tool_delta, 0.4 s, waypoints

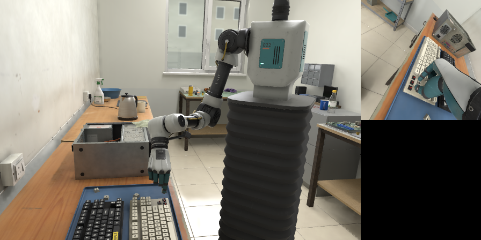R -44 458 864, 0 100 0, 10 0 -99, 3, tips 15 34 124, 16 59 126, 7 44 64, -10 41 57, -21 41 51. Base. Camera 529, 1 24 97, 100 -3 0

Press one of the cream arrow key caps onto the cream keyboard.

R503511508500501493497t502518493i503482493m500501499r499501499l500500500 B500500500
